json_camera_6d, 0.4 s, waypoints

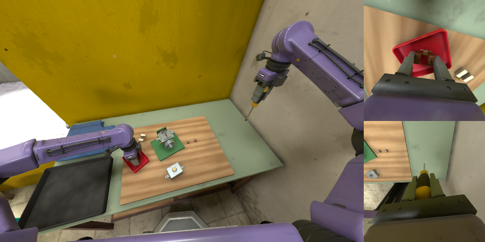R 327 -100 516, 0 68 74, 93 -27 25, 30. L -241 196 641, -1 67 74, -29 -71 64, 50. Base. Camera 641, 0 -67 -74
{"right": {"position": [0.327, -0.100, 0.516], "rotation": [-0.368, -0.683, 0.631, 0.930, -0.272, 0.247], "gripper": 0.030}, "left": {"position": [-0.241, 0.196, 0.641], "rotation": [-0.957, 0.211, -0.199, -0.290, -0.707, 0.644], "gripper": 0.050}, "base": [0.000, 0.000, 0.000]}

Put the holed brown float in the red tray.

{"right": {"position": [0.327, -0.101, 0.516], "rotation": [-0.368, -0.684, 0.630, 0.930, -0.272, 0.247], "gripper": 0.000}, "left": {"position": [-0.240, 0.195, 0.640], "rotation": [-0.957, 0.211, -0.200, -0.290, -0.708, 0.644], "gripper": 0.065}, "base": [0.000, 0.000, 0.000]}
